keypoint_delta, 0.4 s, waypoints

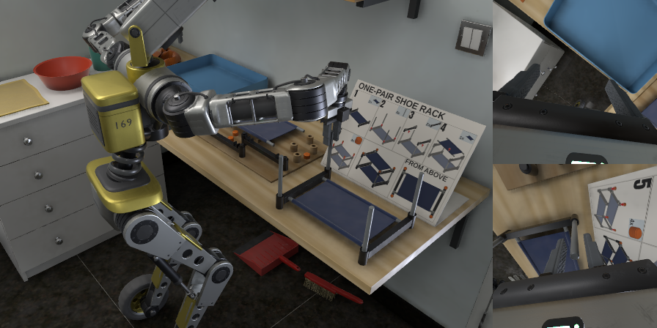R 246 707 1214, 0 100 0, 76 0 65, 30. L -327 597 1863, 4 96 29, 90 10 -43, 110. Base. Camera 859, -1 55 84, 100 1 0

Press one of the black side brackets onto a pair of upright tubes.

R497457501499501502499500502 L500500500
